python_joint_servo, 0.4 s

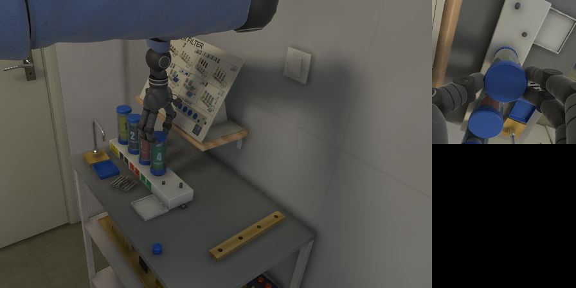R joints 90 31 -110 90 -70 -1 -20, 822 -171 202, 2 0 -100, -98 19 -2, 49, tips 0 -36 176, 15 36 178, -15 35 178. Torso joints 919. Base. Camera -124 -708 814, 81 28 -51, 37 -92 8
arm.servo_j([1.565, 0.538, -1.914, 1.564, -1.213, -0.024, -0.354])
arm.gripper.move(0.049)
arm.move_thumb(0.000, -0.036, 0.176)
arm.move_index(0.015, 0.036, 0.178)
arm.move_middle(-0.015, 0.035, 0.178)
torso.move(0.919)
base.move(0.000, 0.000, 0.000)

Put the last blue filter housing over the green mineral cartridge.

arm.servo_j([1.508, 0.547, -1.807, 1.547, -1.300, -0.057, 0.426])
arm.gripper.move(0.034)
arm.move_thumb(0.000, -0.016, 0.171)
arm.move_index(0.015, 0.019, 0.173)
arm.move_middle(-0.015, 0.021, 0.174)
torso.move(0.914)
